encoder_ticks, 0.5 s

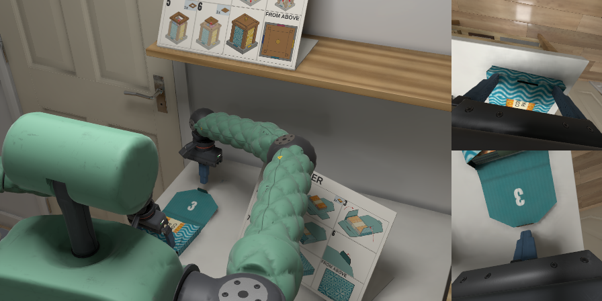R joints 85 0 -109 51 -76 75 -118, 927 142 865, -12 3 -99, 24 97 0, 0. L joints 76 53 -102 120 59 -68 60, 659 207 840, 21 -5 -98, 24 97 0, 110. Torso joints 740. Base. Camera -504 -428 2065, 77 26 -58, 29 -96 -5
3013,2049,808,2624,1188,2899,707,0,2913,2651,886,3409,2720,1276,2729,110,740,0,0,2048

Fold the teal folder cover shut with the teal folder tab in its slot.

2949,1987,843,2433,1251,2989,577,0,2910,2650,883,3407,2717,1277,2731,110,739,0,0,2048
